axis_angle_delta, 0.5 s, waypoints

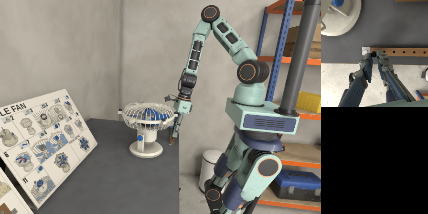R 359 -26 56, 16 5 -99, 27 -96 0, 13. Base. Camera 369 941 449, 7 -96 -26, -99 -10 7

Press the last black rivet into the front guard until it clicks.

position: 0.3 1.5 14.1; rotation: -0.01 0.01 -1.00 28.9; gripper: 0.0
base: 0.0 0.0 0.0
